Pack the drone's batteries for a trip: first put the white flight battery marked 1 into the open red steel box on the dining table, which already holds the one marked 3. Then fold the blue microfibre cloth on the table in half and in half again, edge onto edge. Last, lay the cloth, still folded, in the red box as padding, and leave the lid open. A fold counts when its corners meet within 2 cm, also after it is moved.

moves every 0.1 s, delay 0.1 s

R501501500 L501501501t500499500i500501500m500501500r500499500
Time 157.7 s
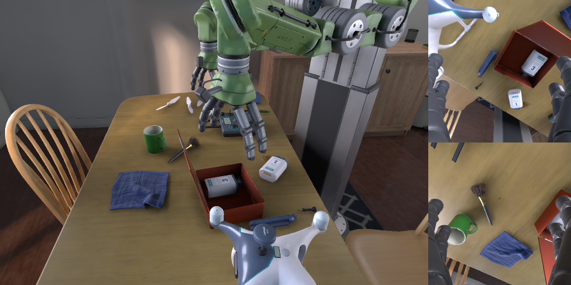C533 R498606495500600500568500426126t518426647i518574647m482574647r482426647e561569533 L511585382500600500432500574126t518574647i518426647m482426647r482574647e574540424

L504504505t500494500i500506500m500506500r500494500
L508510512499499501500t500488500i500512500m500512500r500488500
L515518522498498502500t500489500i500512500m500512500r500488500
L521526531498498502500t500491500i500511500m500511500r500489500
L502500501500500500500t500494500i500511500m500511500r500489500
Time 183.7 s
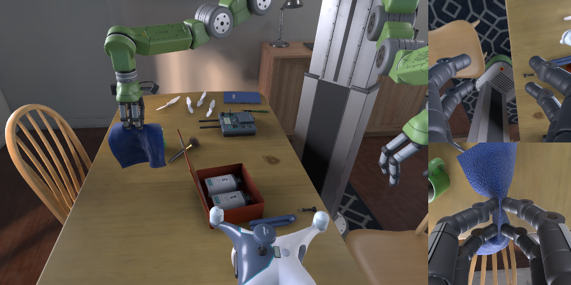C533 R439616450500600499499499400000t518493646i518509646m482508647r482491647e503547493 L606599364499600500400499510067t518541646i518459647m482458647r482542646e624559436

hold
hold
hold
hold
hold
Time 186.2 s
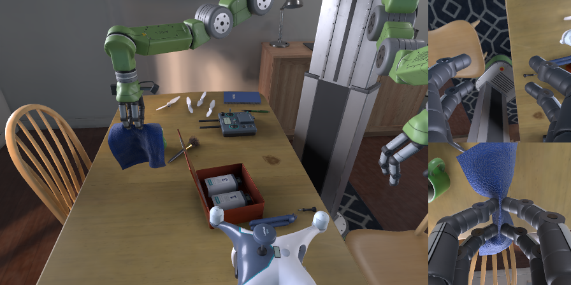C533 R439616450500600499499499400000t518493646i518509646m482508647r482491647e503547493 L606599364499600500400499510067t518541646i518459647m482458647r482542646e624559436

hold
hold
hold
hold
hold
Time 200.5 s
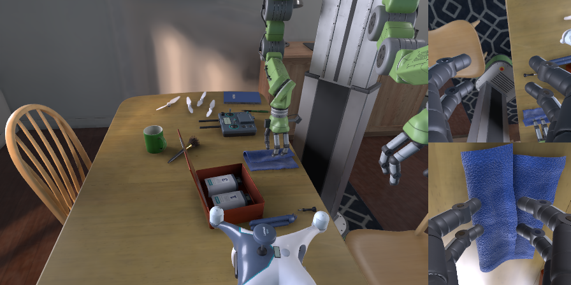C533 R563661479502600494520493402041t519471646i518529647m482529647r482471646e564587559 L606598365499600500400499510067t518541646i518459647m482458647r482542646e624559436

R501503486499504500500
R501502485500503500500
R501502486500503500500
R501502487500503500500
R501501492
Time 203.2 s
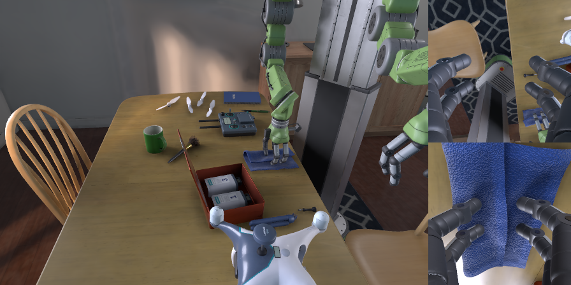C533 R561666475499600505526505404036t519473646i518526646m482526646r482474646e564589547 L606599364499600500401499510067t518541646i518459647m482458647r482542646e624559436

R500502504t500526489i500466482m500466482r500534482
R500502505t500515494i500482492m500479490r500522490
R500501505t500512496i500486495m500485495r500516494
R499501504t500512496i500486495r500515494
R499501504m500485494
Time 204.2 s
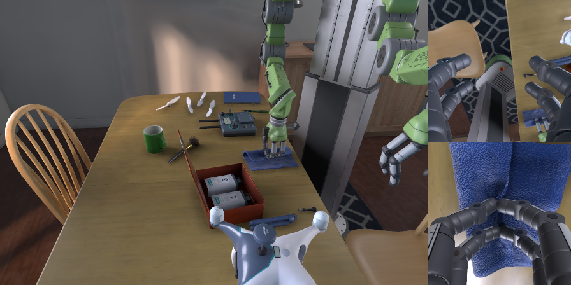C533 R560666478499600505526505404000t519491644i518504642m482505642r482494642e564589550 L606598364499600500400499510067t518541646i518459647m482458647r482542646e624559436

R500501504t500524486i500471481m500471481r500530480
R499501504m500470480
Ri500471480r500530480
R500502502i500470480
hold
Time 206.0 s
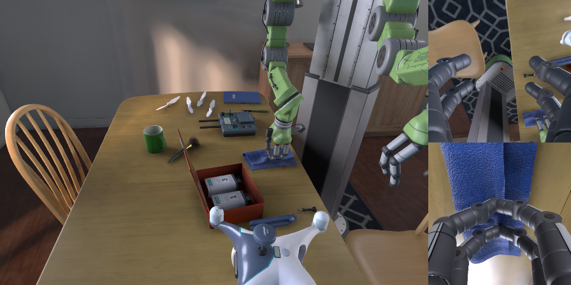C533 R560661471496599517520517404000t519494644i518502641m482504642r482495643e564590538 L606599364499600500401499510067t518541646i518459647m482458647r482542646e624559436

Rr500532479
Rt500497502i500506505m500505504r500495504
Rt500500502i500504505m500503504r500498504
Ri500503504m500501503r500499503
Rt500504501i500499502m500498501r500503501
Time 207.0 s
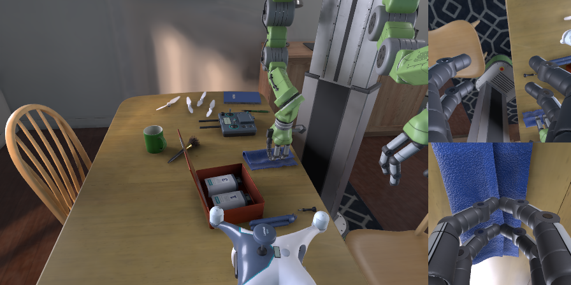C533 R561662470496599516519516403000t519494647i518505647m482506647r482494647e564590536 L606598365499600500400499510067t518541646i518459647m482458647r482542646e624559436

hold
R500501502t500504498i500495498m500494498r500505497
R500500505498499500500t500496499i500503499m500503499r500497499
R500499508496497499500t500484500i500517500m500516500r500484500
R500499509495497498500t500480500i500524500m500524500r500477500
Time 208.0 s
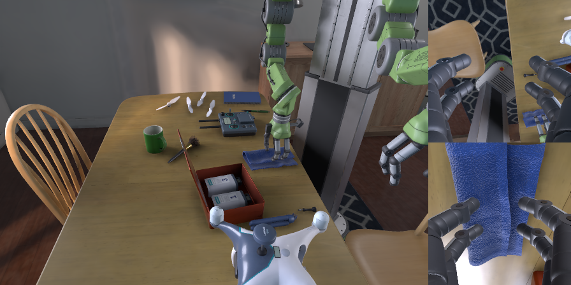C533 R561660474498600506525506403044t519470647i518530647m482530647r482470647e564589546 L606598365499600500400499510067t518541646i518459647m482458647r482542646e624559436

R500507505
R500509503
R500511501
R500511501
R500510501
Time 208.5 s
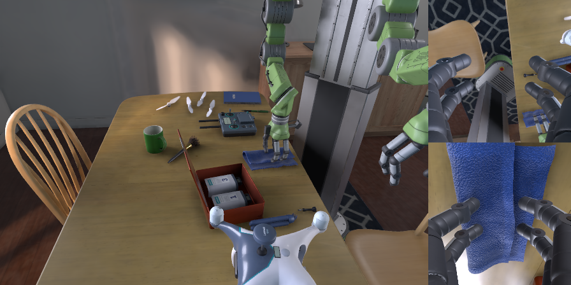C533 R561664476499600503527504404044t519470647i518530647m482530647r482470647e564589550 L606598364499600500401499510067t518541646i518459647m482458647r482542646e624559436

R500509501
R501506500
hold
R500502501
hold
Rt499500499
R500502501499500500500m500501500
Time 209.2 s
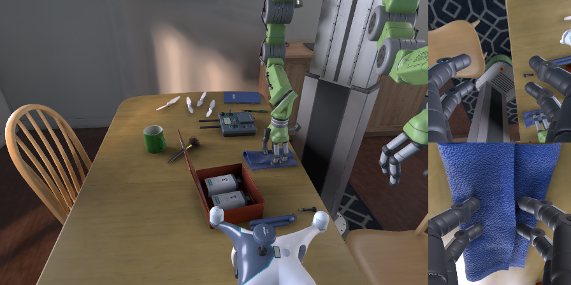C533 R561666476499600503527504404044t519470647i518530647m482530647r482470647e564589549 L606598364499600500400499510067t518541646i518459647m482458647r482542646e624559436

R500501501498500500500t500505500i500496500m500496500r500504500
Ri500495500m500495500r500506500
Ri500495500m500495500
Rt500505500i500495500m500495500r500506500
Rt500506500i500495500m500495500r500506500
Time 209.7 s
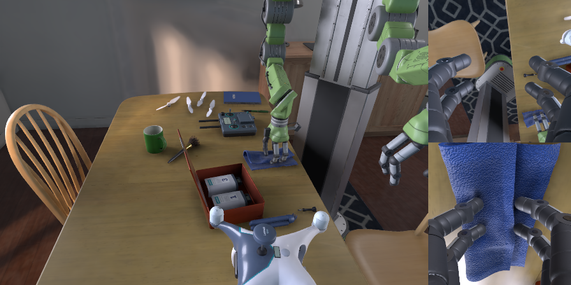C533 R561666476499600502527502404035t519474647i518525647m482525647r482474647e564589550 L606598365499600500401499510067t518541646i518459647m482458647r482542646e624559436

Rt500506500i500495500m500495500r500506500
Rt500506500i500495500m500494500r500506500
Rt500506500i500495500m500494500r500506500
Rt500506500i500495500m500494500r500506500
Rt500506500i500494500m500494500r500506500
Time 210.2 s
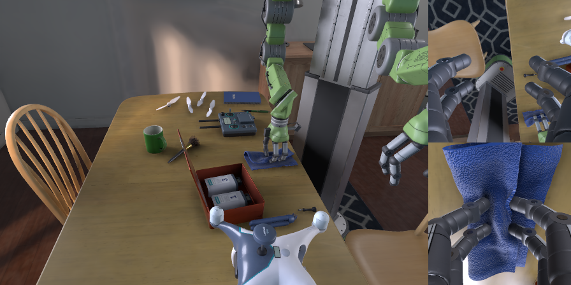C533 R561666476499600502527502404020t518483647i518519647m482518647r482482647e564589550 L606598364499600500401499510067t518541646i518459647m482458647r482542646e624559436

Rt500506500i500494500m500494500r500506500
Rt500507499i500494499m500494499r500507499
Rt500507499i500493499m500494499r500507499
Rt500507499i500493499m500494499r500507499
hold
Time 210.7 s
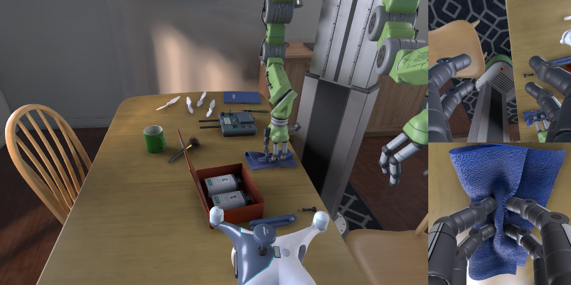C533 R561666476499600502527502404008t518490647i518514647m482512647r482488647e564589550 L606598365499600500401499510067t518541646i518459647m482458647r482542646e624559436

Rt500501499i500492499m500494499r500507499
Ri500497498m500493499r500502499
Ri500497498
Rt500509496i500486494m500488494r500513494
Rt500520491i500470485m500473485r500529485
Rt500529483i500458473m500461472r500542472
Rt500529482i500457470m500460470r500543470
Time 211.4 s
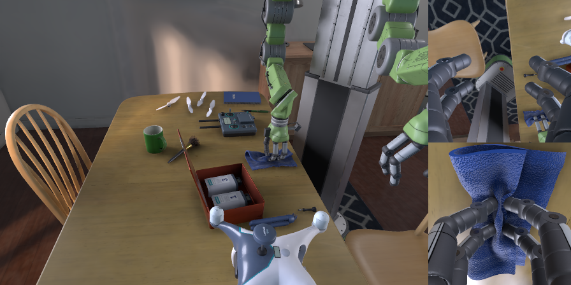C533 R561666476499600502527502404004t519492646i518511647m482509647r482489647e564589550 L606599364499600500400499510067t518541646i518459647m482458647r482542646e624559436

hold
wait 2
R501498501500500499500
R501494500
R501492497499501499500
R501493495499503500500
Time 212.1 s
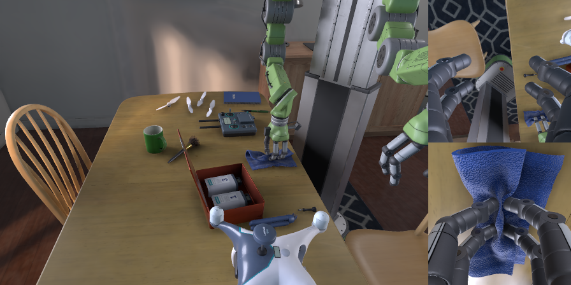C533 R561665475500600502527502404002t519493646i518511647m482509647r482491647e564589550 L606599364499600500400499510067t518541646i518459647m482458647r482542646e624559436

R501495494500504500500
R501497494500504500500
hold
hold
R501501501
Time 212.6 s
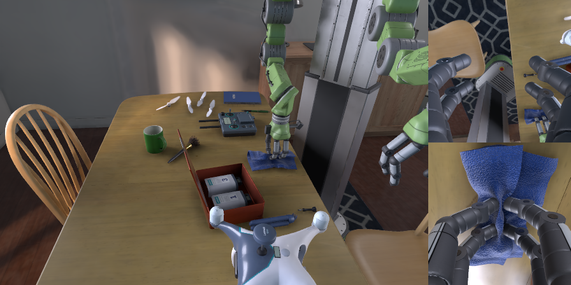C533 R561662473500600501521501402002t518493646i518511647m482509647r482491647e564589548 L606598364499600500400499510067t518541646i518459647m482458647r482542646e624559436

hold
Ri500458471m500460471r500540471
Rt500521488i500466480m500468480r500532480
Rt500508496i500484493m500486493r500514493
Rt500498500i500498499m500500499r500500499
Rt500496501i500500499m500502500r500498500
hold
Rt500499500
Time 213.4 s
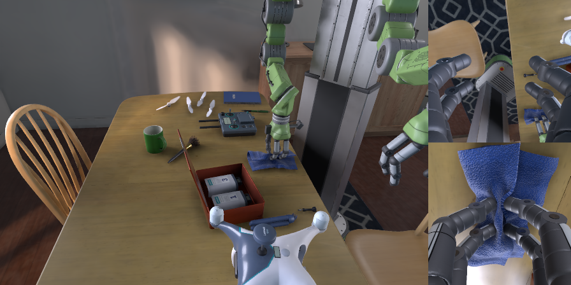C533 R562662473500600501521501402008t518488647i518512647m482511647r482488647e564589548 L606598364499600500401499510067t518541646i518459647m482458647r482542646e624559436

Ri500498499m500500499
hold
Ri500497499r500501499
Rt500501499
Rt500498499i500500499m500502499r500498499
Ri500501500m500503500
Ri500502500r500498500
Rm500501500
R499501501
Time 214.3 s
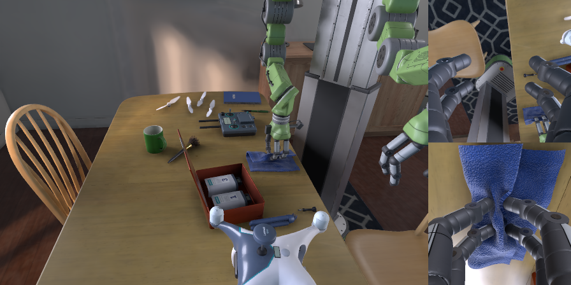C533 R562662473500600501521501402011t518486646i518513646m482514646r482486646e564589548 L606598364499600500401499510067t518541646i518459647m482458647r482542646e624559436

Rt500502500i500496499m500497499r500503499
Rt500505498i500491497m500492497r500508497
Rt500508497i500486495m500487495r500512495
Ri500489496m500490497r500509497
Rt500505499i500492497m500493498r500506498
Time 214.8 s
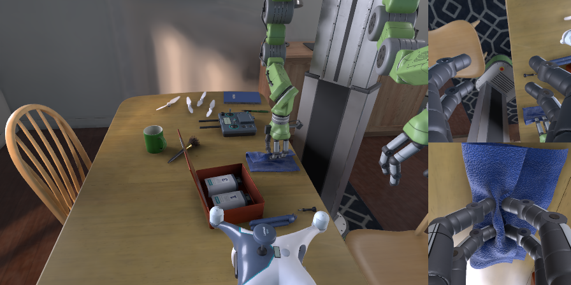C533 R561662473500600501521501402005t518488645i518509645m482510645r482490645e564589548 L606598364499600500401499510067t518541646i518459647m482458647r482542646e624559436

Rt500504499i500494497m500495498r500505498
Rt500502499i500496498m500497499r500504499
R501502500t500509497i500487494m500488495r500513495
Rt500518491i500473485m500474486r500526486
Rt500526485i500463475m500464476r500536476
Rt500526484i500463474m500464475
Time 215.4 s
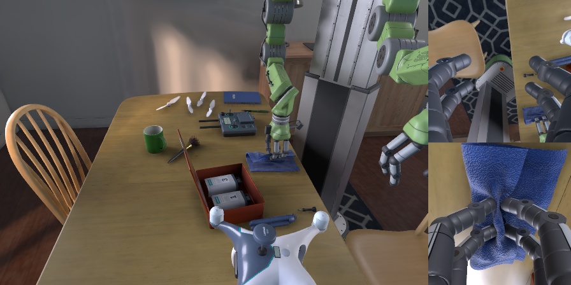C533 R561662472500600501521501402003t518490645i518509645m482509645r482491645e564589548 L606598364499600500401499510067t518541646i518459647m482458647r482542646e624559436

hold
Rt500525485r500535476
hold
R501501499500501500500
R503501494501504500500
R504501490501506500500
R504501488500507501500
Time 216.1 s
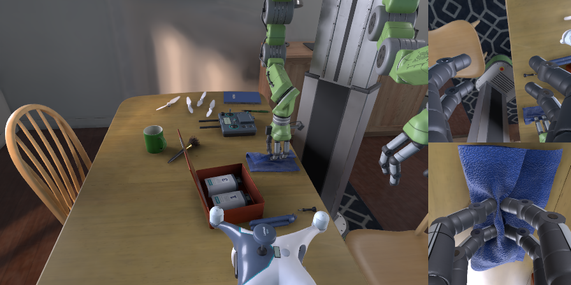C533 R562662471500600502518502402002t518491645i518508645m482509645r482492644e564589546 L606598365499600500400499510067t518541646i518459647m482458647r482542646e624559436

R504501489500506501500
R504501490500506500500
R503501493500505500500
hold
R500501500
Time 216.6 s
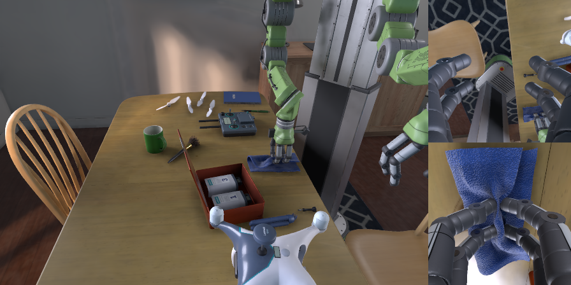C533 R564662466500600503508503400002t518491645i518508645m482509645r482492644e564590541 L606599364499600500401499510067t518541646i518459647m482458647r482542646e624559436

hold
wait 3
R500501501499503500500
R498501500499506500500
R496501500499509500500
R495501500499510500500
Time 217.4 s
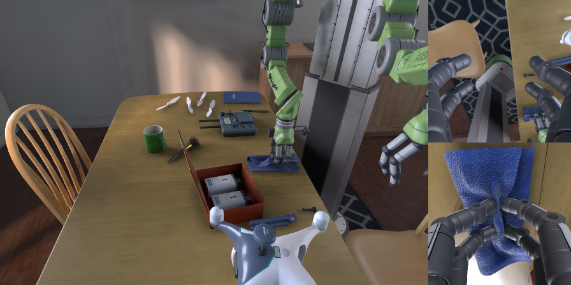C533 R563662465500600502504502400002t518491645i518508645m482509645r482492644e564590541 L606599364499600500401499510067t518541646i518459647m482458647r482542646e624559436

R496501500499510500500
R498501500500507500500
R499501501500504500500m500464476
hold
hold
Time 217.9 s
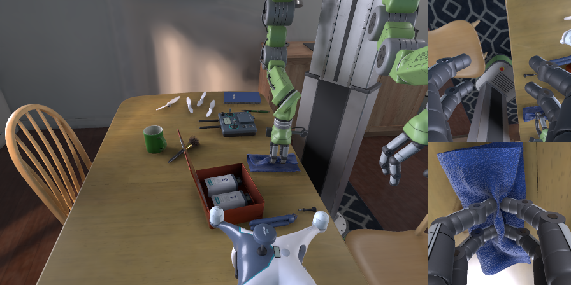C533 R562662465500600501490501400002t518491645i518508645m482509645r482492644e564590541 L606598364499600500400499510067t518541646i518459647m482458647r482542646e624559436

hold
hold
R502503501500499500500
R504505501500498500500
R504506502500497500500
R504505502i500464475
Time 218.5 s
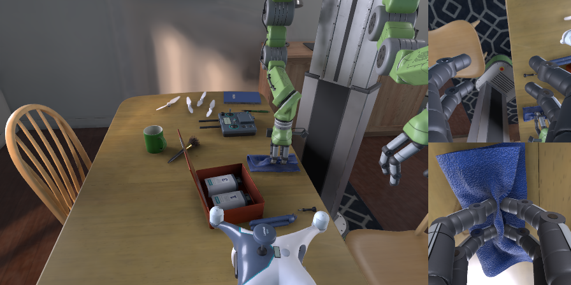C533 R563663465500600502492502400002t518491645i518508645m482509645r482492644e564590541 L606599364499600500401499510067t518541646i518459647m482458647r482542646e624559436

R503503500t501519490i500472483m500472484r500527484
R501502497t501505498i500491495m500491496r500508496
R500501496t500494502i500506501m500506502r500494502
R500502497t500494502i500508501m500507502r500492502
R500501498t500490502i500512502m500512502r500488502
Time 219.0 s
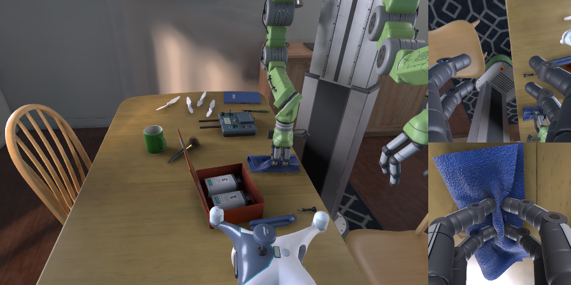C533 R563664464500600502493502400008t518487646i518511646m482511646r482489645e564590539 L606598364499600500401499510067t518541646i518459647m482458647r482542646e624559436

R500501498t500495501i500506501m500506501r500494501
R500501497t500494500i500507500m500507500r500493500
R500501497t500499500i500501500m500501500r500499500
R500501498t500495500i500505500m500505500r500495500
R500501498t500498500i500502500m500502500r500498500
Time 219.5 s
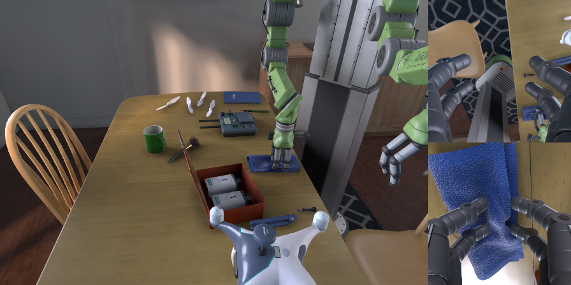C533 R563664462500600502493502400026t518479647i518521647m482521647r482479647e564590538 L606598364499600500401499510067t518541646i518459647m482458647r482542646e624559436

R500501498t500494500i500506500m500506500r500494500
R500501498t500499500i500501500m500502500r500498500
R500501498t500494500i500506500m500506500r500494500
R500501498i500505500m500505500r500495500
R500501499
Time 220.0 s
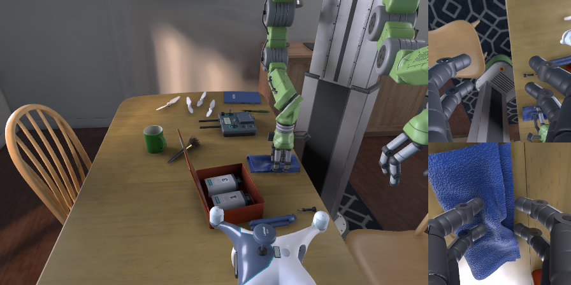C533 R563664461500600502493502400038t518473647i518527647m482527647r482473647e564590536 L606599364499600500401499510067t518541646i518459647m482458647r482542646e624559436

hold
hold
hold
R500493501
R500485501500498500500t500503500i500497500m500497500r500503500
R498484501500494500500t500505499i500494499m500493499r500506499
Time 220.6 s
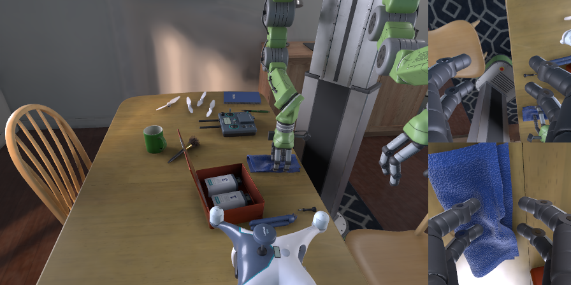C533 R563662460500600502493502400044t518470647i518530647m482530647r482470647e564590536 L606599364499600500401499510067t518541646i518459647m482458647r482542646e624559436

R496489502500489500500t500502500i500498500m500497500r500502500
R494495503500485500500
R493498503500482500500t500499500i500501500r500499500
R492500503500480500500m500501500
R492501504500480500500
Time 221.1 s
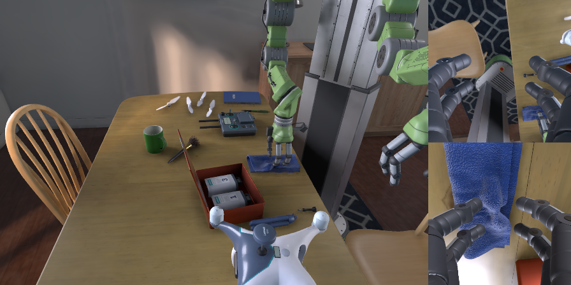C533 R560657461500600502517501402038t518473647i518527647m482526647r482473647e564590537 L606599364499600500401499510067t518541646i518459647m482458647r482542646e624559436

R493501504500480500500
R493501504499481500500
R493500503499480500500
R493500503500480500500
R493501503500480500500
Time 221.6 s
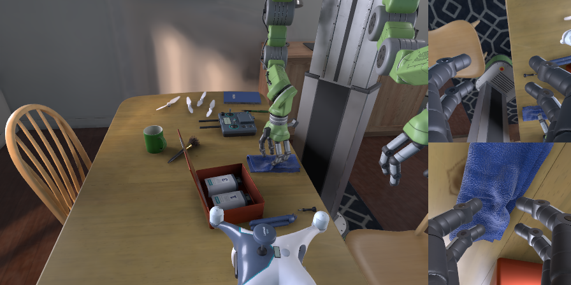C533 R557657462500600501551501414038t518473647i518527646m482527647r482473646e564590539 L606598364499600500401499510067t518541646i518459647m482458647r482542646e624559436

R493501504500481500500
R493501504500481500500
R492500504500481500500
R492501503500480500500
R493500503499480500500
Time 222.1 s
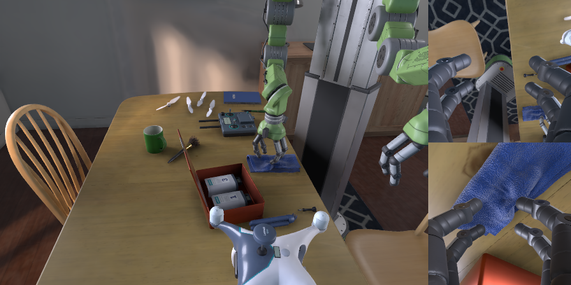C533 R553657464500600501577500436038t518473647i518527646m482527647r482473646e564589539 L606599364499600500401499510067t518541646i518459647m482458647r482542646e624559436

R493501503499480500500
R493501504500480500500
R493501504500480500500
R493500504500481500500
R493500503499480500500
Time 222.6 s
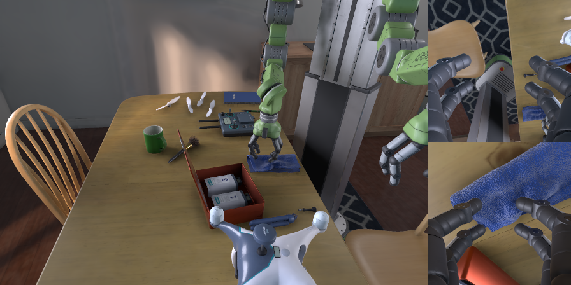C533 R549657465501600500595500467038t518473647i518527646m482527647r482473646e565589540 L606599364499600500401499510067t518541646i518459647m482458647r482542646e624559436

R492501503499480500500
R493501503500481500500
R493501503500483501500
R495500503500486501500
R497501502500490500500
